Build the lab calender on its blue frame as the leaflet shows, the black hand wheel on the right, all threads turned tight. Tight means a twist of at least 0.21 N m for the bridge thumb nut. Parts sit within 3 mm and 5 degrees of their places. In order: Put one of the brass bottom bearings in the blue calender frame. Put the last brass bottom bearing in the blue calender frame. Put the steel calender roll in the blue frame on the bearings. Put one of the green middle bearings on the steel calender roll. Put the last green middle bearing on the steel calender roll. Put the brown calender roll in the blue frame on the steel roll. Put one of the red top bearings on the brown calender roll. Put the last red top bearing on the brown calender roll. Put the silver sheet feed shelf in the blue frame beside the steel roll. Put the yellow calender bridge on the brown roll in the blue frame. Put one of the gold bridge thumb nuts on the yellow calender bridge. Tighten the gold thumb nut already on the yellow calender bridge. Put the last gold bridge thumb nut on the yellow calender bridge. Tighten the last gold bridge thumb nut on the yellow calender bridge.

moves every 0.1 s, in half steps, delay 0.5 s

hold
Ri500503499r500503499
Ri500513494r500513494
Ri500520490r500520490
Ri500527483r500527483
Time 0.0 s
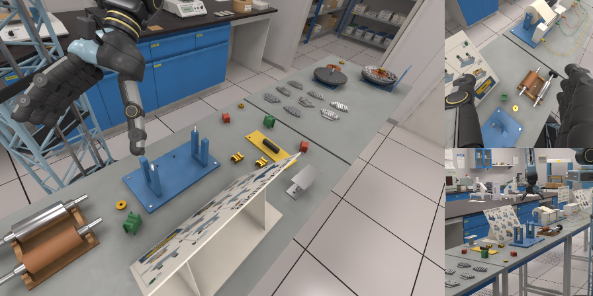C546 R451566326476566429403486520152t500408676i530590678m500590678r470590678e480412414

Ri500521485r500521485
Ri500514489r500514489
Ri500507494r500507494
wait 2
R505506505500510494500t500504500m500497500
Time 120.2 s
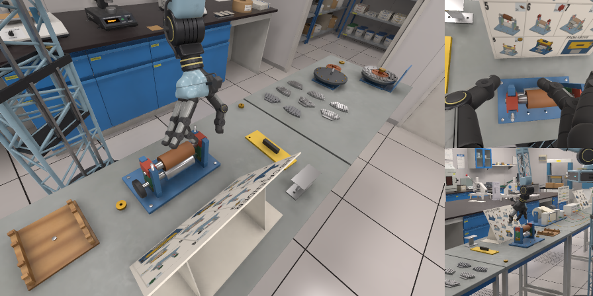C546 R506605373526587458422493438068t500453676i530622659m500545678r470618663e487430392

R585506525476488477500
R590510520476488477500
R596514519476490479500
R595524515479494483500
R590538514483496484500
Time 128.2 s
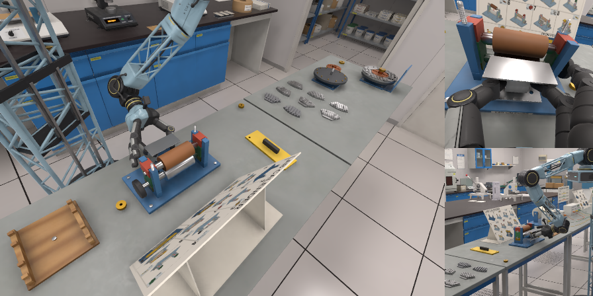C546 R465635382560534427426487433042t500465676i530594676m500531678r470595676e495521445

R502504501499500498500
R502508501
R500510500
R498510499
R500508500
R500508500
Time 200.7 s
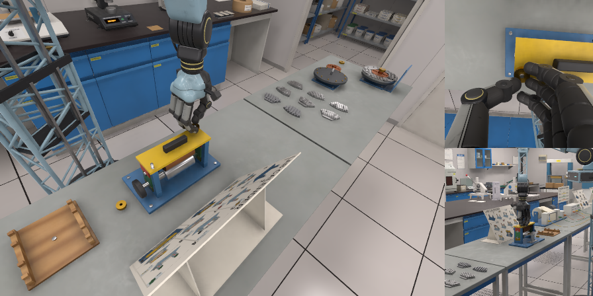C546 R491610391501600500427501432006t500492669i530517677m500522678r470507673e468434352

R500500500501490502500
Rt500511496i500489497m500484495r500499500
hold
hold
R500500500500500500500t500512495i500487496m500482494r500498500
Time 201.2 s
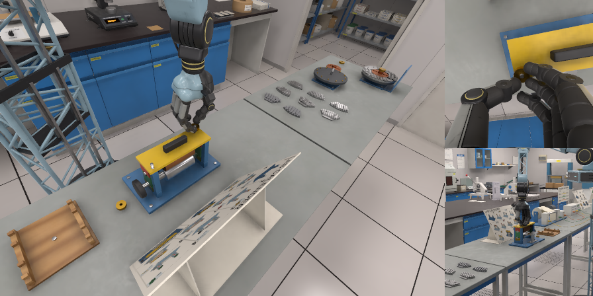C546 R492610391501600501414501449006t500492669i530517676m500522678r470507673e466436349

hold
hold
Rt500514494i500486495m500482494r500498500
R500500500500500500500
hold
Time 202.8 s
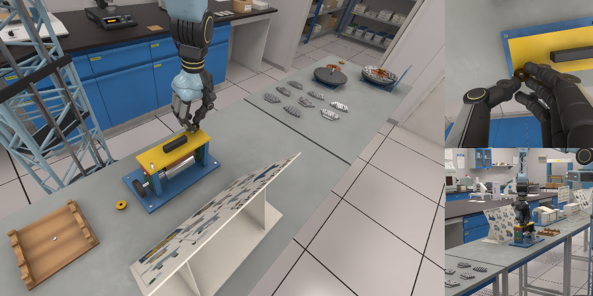C546 R492609391501600501416501446007t500492672i530517679m500522680r470503673e466435350

Rt500473505i500513500m500505499r500516504
Rt500481503i500507500m500501499r500512502
Rt500495501i500500501m500498500r500507501
Rt500502500i500497500
Rt500504500i500497500m500498500
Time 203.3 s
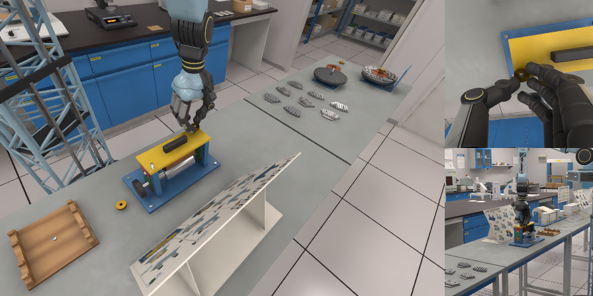C546 R492610391501600500416501446016t500487672i530521678m500526679r470511674e467435350

hold
hold
hold
R500482500
R500466500
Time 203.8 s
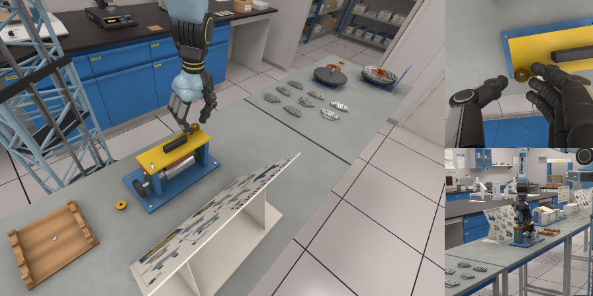C546 R492610392501600500416501446036t500469676i530528678m500528678r470526678e467435350

R497452497
R489450490
R477452477500498500500
R464458464500494500500t500498500i500502500m500502500r500503500
R449470447499488498500t500495500i500505500m500505500r500506500
R436480436499484498500i500504500e442470467
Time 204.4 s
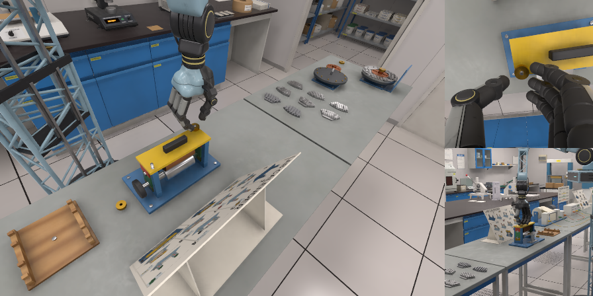C546 R492606391501600500416501446033t500471676i530528678m500527678r470527678e466432351

R426494430498480501500e447480464
R421502427495474503500e455488468
R419514434491468506500
R420522438490462509500
R421532442489454513500
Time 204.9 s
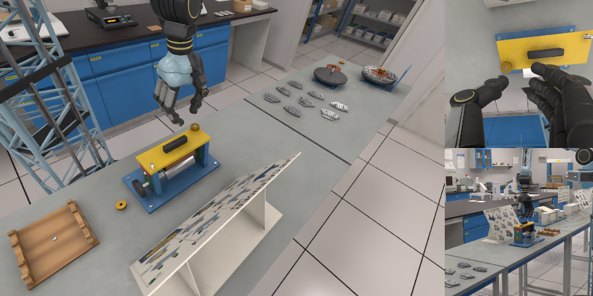C546 R484595383502600500419502441039t500468676i530530678m500530678r470530678e456419350

R422540446488448518500
R427548451488446518500
R434554451491450515500
R443566449499460511500e498566453
R453574446505470505500e477572436
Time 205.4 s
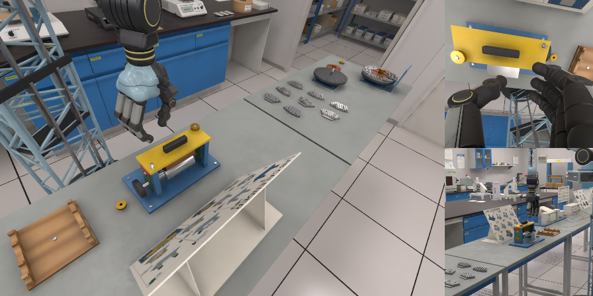C546 R464598365499600495439495421043t500466676i530532678m500532678r470532678e445417342

R467580444512482497500e453578423
R475582444513492493500e438578419
R485580448512496491500e435576426
R492574453512496491500e445570440
R499560463508496492500e460558457
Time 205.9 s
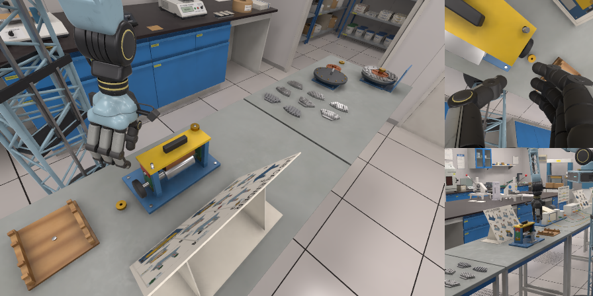C546 R447612352491599488478486404043t500466676i530532678m500532678r470532678e448429336

R501546473505496495500e472546470
R500532484503498497500e480532480
R501518489501500498500e487520489
R501508496e492508494
Re495502497
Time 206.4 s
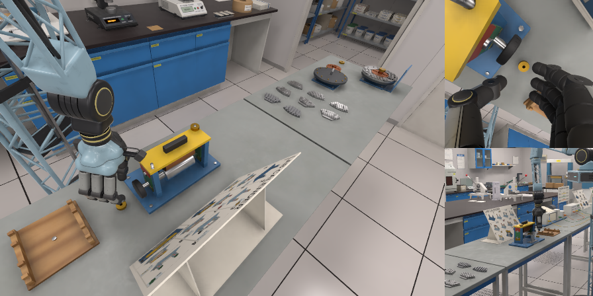C546 R442632339497600498485498401043t500466676i530532678m500532678r470532678e436448319

hold
hold
R501512502t500503500i500497500m500497500r500497500
R499526504i500499500m500499500r500499501
R500538506t500509498i500495499m500495499r500496500
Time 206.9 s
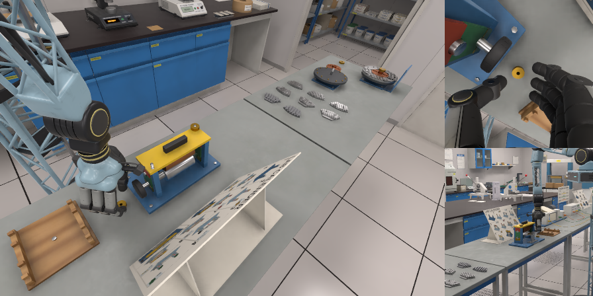C546 R442638336500600500486500401043t500466676i530532678m500532678r470532678e432455315

R499540504t500501500i500499500m500498500r500498500
R501534504t500504499i500497499m500497499r500497499
R501528502t500500501i500500501m500500501r500499500
R501518502t500504500i500496500m500496500r500496500
R498512501t500503501i500493501m500493501r500493501
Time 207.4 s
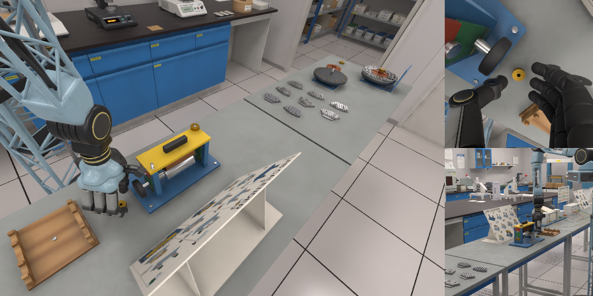C546 R442642336500600500486500401039t500468676i530530678m500531678r470531678e432458314

Rt500504500i500495500m500494500r500490500
Rt500504500i500495500m500495500r500495500
Rt500505500i500495500m500494500r500495500
Rt500501500i500499500m500499500r500499500
Rt500509497i500496498m500495498r500495498
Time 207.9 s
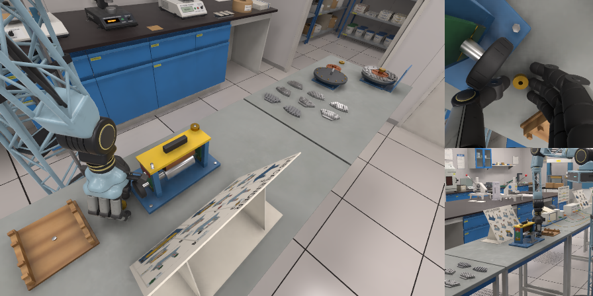C546 R442649337500600500486500401031t500473675i530526678m500527678r470527678e432467312

Rt500518493i500493497m500490496r500492497
R500500500t500521491i500490496m500487495r500490496
R502484499t500518492
R503464497t500516494i500495499m500482495r500495499
R505440495t500512496i500498500m500479494
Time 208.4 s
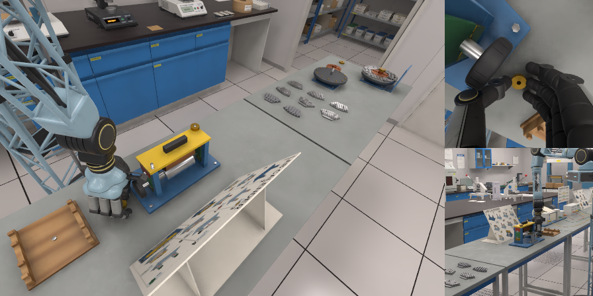C546 R442649337500600500486500401024t500475676i530520678m500523679r470519678e432467312

R507422494500498500500t500510496m500478493
R512408489500494500500t500509498m500481495r500500501
R513404486500486500500t500507498i500501501m500483495r500501501
R513412488500470500500t500506499i500502502m500484496r500502501
R512426489500452500500t500504499i500503502m500486496r500503501
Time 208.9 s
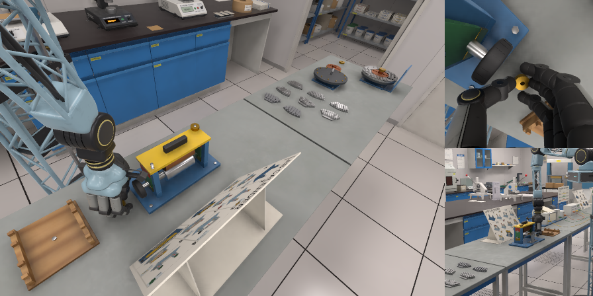C546 R443644336500600500486500401021t500484673i530510674m500528679r470508674e432464313

R512442491501432502500t500502499i500504501m500487496r500504501
R509454494501418502500t500501499i500504501m500489497r500504501
R510462497501410502500t500501499i500504501m500490497r500504501
R508466498501408502500m500489497
R510468497500406500500t500506499i500501500m500489497r500500501
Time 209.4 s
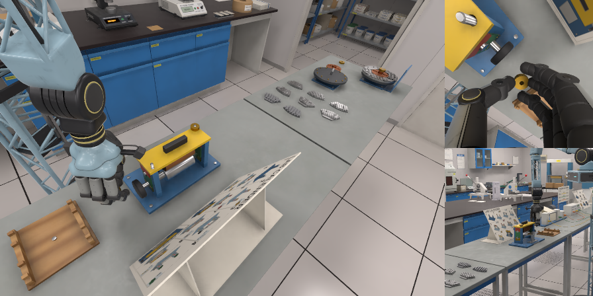C546 R446622334501600499502499400021t500481675i530511676m500526679r470509675e436440322

R513470501500406500500t500508498i500498500m500489497r500498500
R513468501500406500500t500510497i500497499m500489496
R514468505501408502500t500509497m500488496
R514470507499408502500t500507498i500499500m500490497
R517472510498408501500t500505498i500501500r500501500
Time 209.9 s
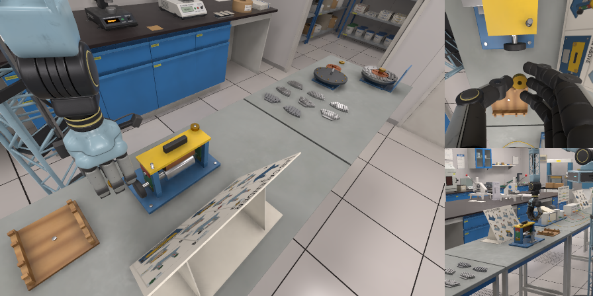C546 R448611332500600500570500428022t500477676i530516677m500523679r470514677e443427333

R518472512500408500500m500491497
R518474512500408500500t500504499i500502501
R519476511500406500500t500504499r500501501
R522478515500406500500m500490497r500501500
R523480517501408502500m500491497
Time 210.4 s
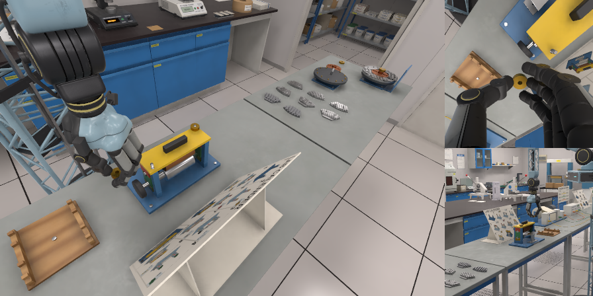C546 R452603333500600500600500504022t500478676i530513677m500524679r470512677e445419340

R521480517501408502500m500491498
R523482519500408500500
R522486521500408500500
R523490523500408500500t500504499e505492513
R524492523500408500500
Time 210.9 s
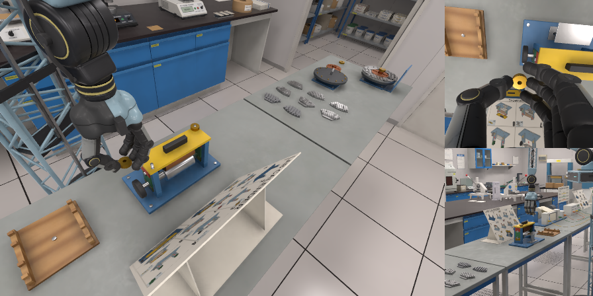C546 R457597337500600500563500577022t500477676i530515677m500523679r470514677e445413345

R524496523500408500500m500492498r500501501
R524500523500408500500t500504499i500501500
R522508521500412500500t500503499
R521516517500418500500m500493498
R517526516500432500500
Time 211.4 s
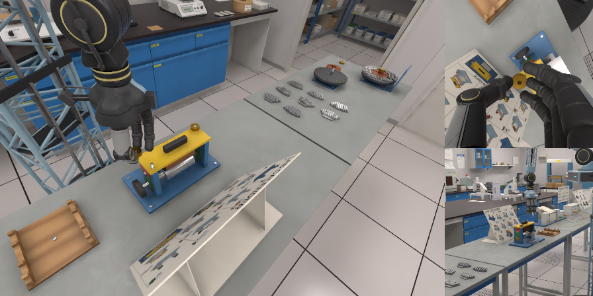C546 R462593342500600500486500599022t500477676i530515677m500523679r470514677e445410348

R511532512500450500500
R508532506500472500500
R502530501500488500500
R500522500499496498500
R500514500
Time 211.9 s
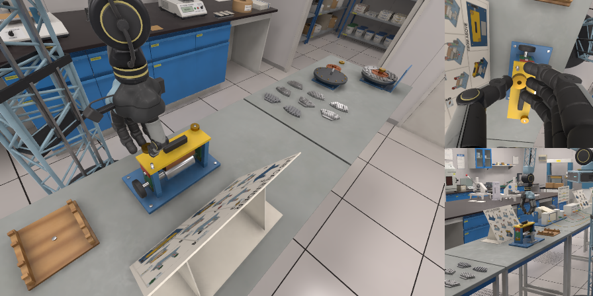C546 R468595347500600500420500560023t500477677i530516678m500523679r470515678e446412348

R501506502
hold
hold
hold
hold
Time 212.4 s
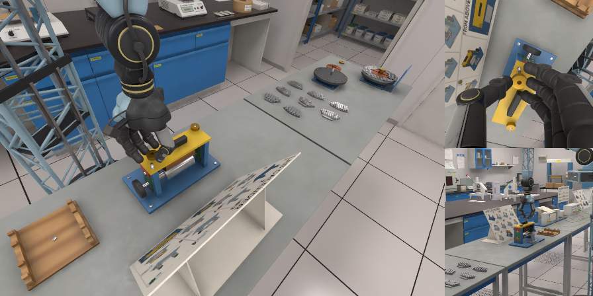C546 R469603348500600500410500543023t500477677i530516678m500523679r470515678e456418351

R499502498
R498502492
R496504491
R496502491
R497506495
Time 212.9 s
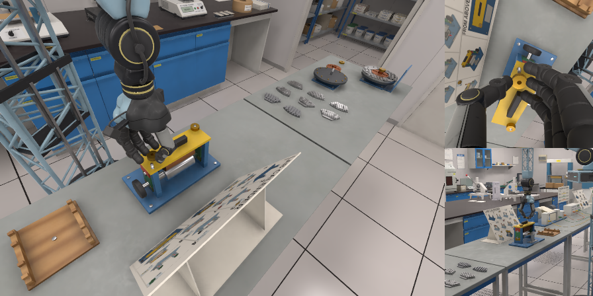C546 R469603348500600500410500544023t500477677i530516678m500523679r470515678e459419355

R499508496
R499510498
R499510498
R500510500
R501510502
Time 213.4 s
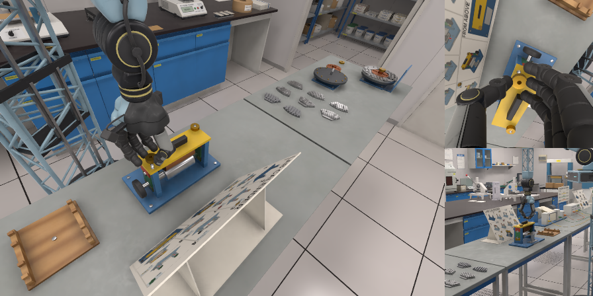C546 R469604346500600500410500544023t500477677i530516678m500523679r470515678e459420353

R500510500
R500512500
R500512500
R500510500
R500508500
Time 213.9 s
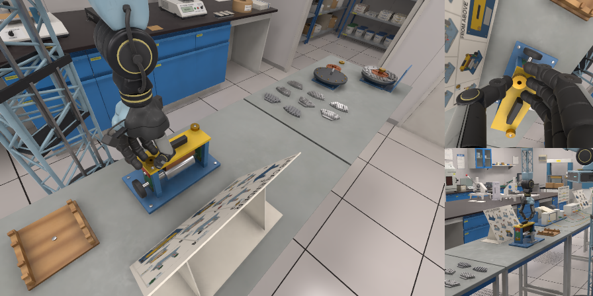C546 R469607346500600500410500544023t500477677i530516678m500523679r470515678e462422355

R501506502
R500498500
hold
hold
R500500500
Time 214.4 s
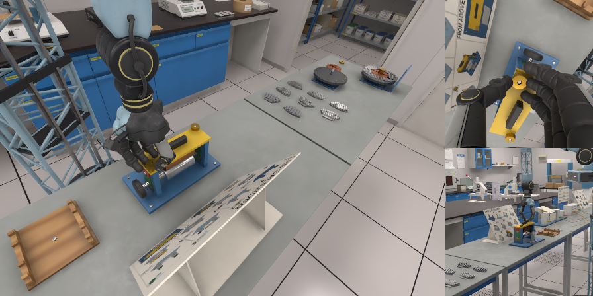C546 R468610346500600500410500544023t500477677i530516678m500523679r470515678e466425358

hold
hold
R502500499500544500500
R502500499500588500500
R502500499502610499500t500504499
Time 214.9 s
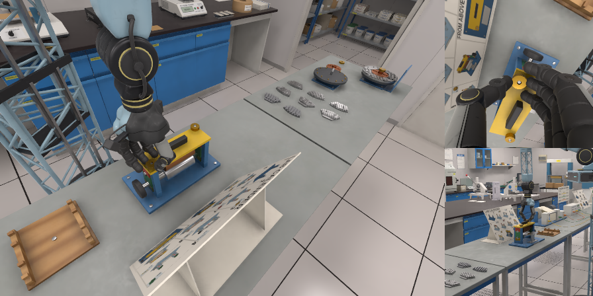C546 R468609346500600500410500544023t500476677i530516678m500523679r470515678e467425358

R502500501502612499500
R502500499502612499500
R502500501500612500500
R500500500500612500500
R500500500500612500500
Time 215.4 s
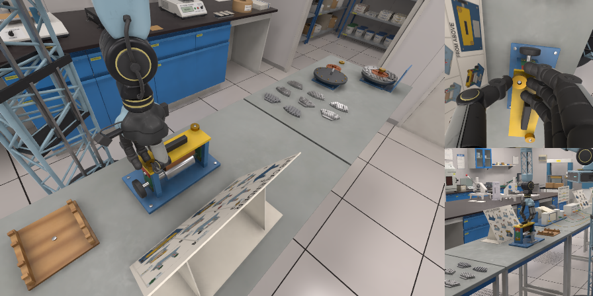C546 R468610346500600500434500575023t500477677i530516678m500523679r470515678e465425356

R500500500500612500500
R500500500500612500500
R502500499501612498500
R502500499501610498500
R500500500500610500500
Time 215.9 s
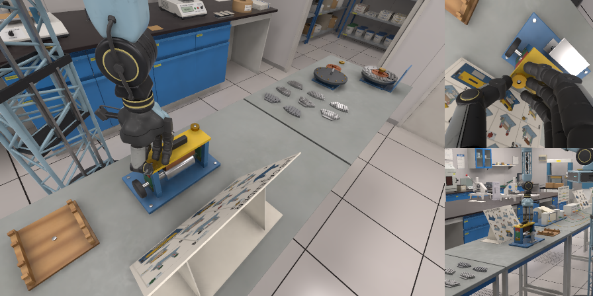C546 R469610346500600500528500596023t500476677i530516678m500522679r470515678e462425352

R501500502500612500500
R502500501500612500500
R500500500499612498500t500506498
R500500500499610498500
R502500501500610500500
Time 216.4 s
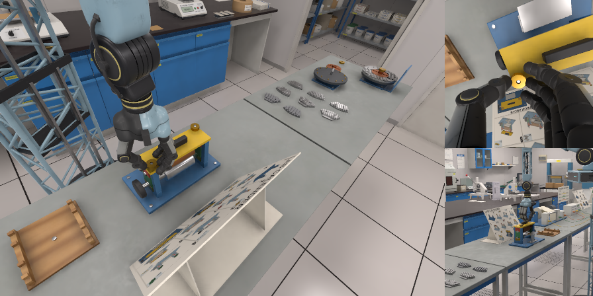C546 R468610345500600500596499529023t500475677i530516678m500522679r470515678e461425351

R502500501502612499500t500506498
R502500501501612498500t500507498
R500500500499612498500m500494498
R502500499500610500500r500499500
R502500501500610500500
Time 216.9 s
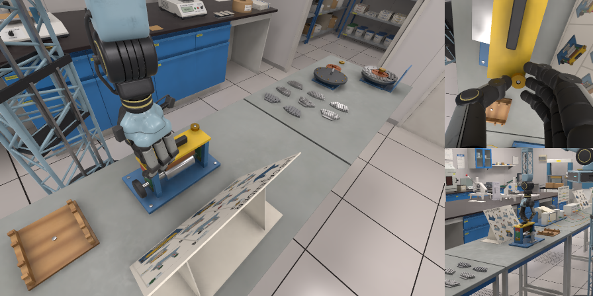C546 R468610345500600499576499435023t500475677i530516678m500521679r470515678e461425351

R502500499500612500500
R500498500500612500500
R500500500500612500500t500505499e480500478
R500500500499612498500t500504499m500493498r500501500e465502461
R500500500501618498500e451506447
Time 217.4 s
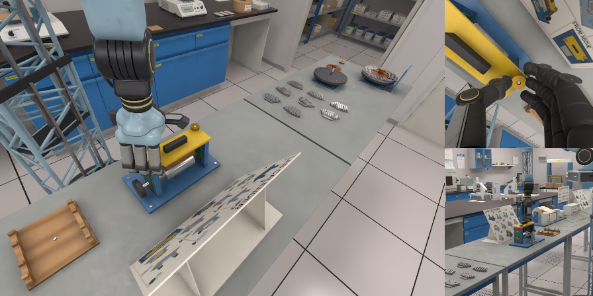C546 R468610346500600500486500401023t500476677i530516678m500522679r470514678e460425350

R500500500502618499500t500503499m500493498e445508440
R500500500502606499500i500501500m500494498
R502500501500596500500t500503499
R502500501499594498500
R502500501500592500500t500502499m500496499
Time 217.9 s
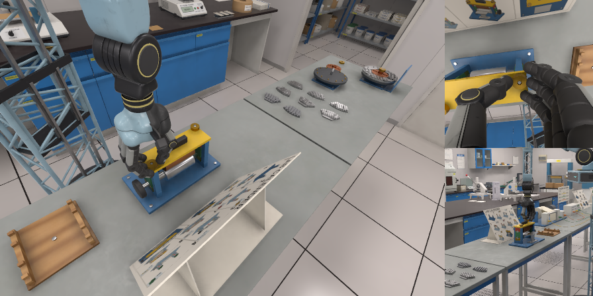C546 R468610346500600499411499454023t500477677i530516678m500523679r470514678e457425347

R500500500502590499500t500501500m500499500
R502500499502588499500t500499500m500501500
R502498499499558498500i500501500r500501500e479504485
R501494498500518500500t500498500r500502500
R499494498500472500500i500502500m500500499
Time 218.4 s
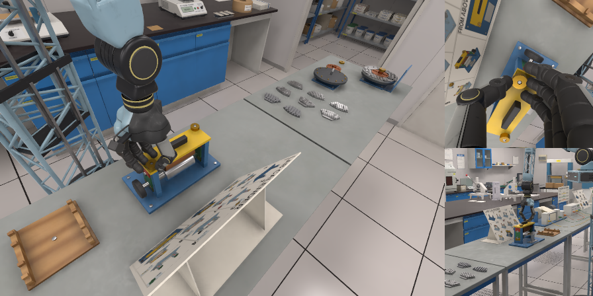C546 R468610346499600500410500544023t500477677i530517678m500523679r470515678e445428334

R501496498500436500500t500496500i500504500m500503499r500505500
R500498500500418500500t500494499i500508500m500505498r500510500
R500498500500412500500t500496499m500504499
R501500502500410500500t500498499i500505500m500501499r500507500
R501500502498410501500m500498500
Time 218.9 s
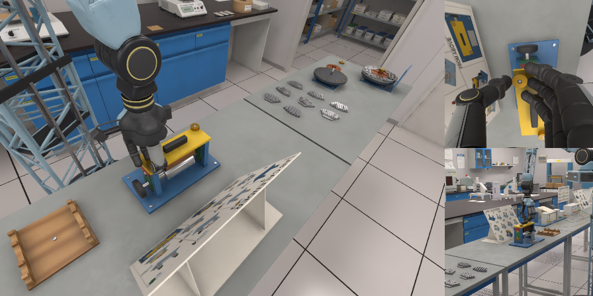C546 R469609346499600500440499580028t500475677i530518678m500526680r470516678e440429330

R501500502498408501500m500497500
R501498502500406500500t500501500
R501498502500404500500
R501500502500404500500
R499500502500398500500
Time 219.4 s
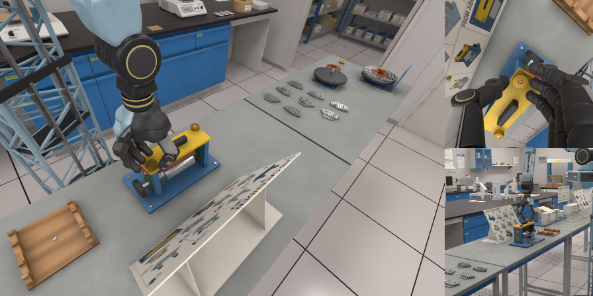C546 R469609346499600500402499518036t500470676i530526678m500530678r470526678e444427334

R499500502500392500500
R499500502498388501500
R496500501498390501500
R498500499500390500500
R498500499500390500500
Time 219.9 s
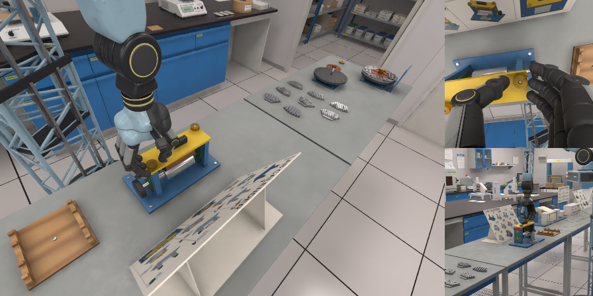C546 R469609346500600500421500439033t500471676i530526678m500527678r470527678e451425341

R499500502498390501500
R498500501498390501500
R498500499501388502500
R499500498501388502500
R499500498500390500500
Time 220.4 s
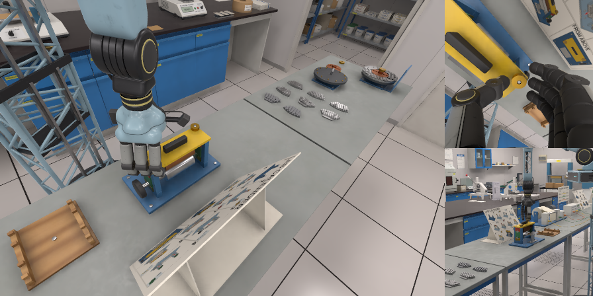C546 R468609346501600500508500400033t500471676i530527678m500527678r470527678e458424349

R500500500500390500500
R498500499500390500500
R500500500498390501500
R502500499498390501500
R502498499500390500500
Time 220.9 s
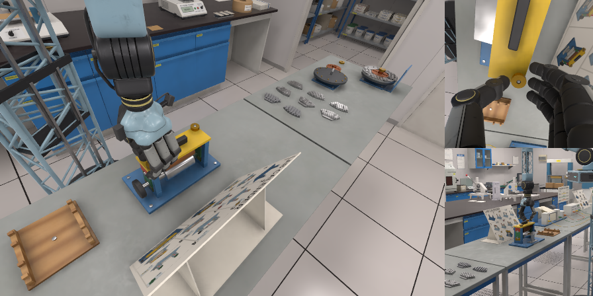C546 R468609346500600500588500453033t500471676i530527678m500527678r470527678e460424351

R499498498500390500500
R499500498500390500500
R502500499500388500500
R502500499500388500500
R502500499498390501500
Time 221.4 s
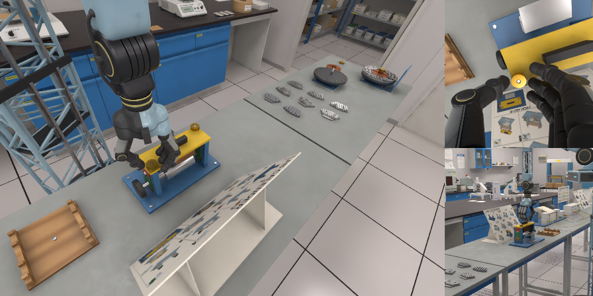C546 R468609346500600500587500548033t500471676i530527678m500527678r470527678e460424351

R502500499498390501500
R502500501500390500500
R500500500500390500500
R499500498500390500500
R501500502498396501500
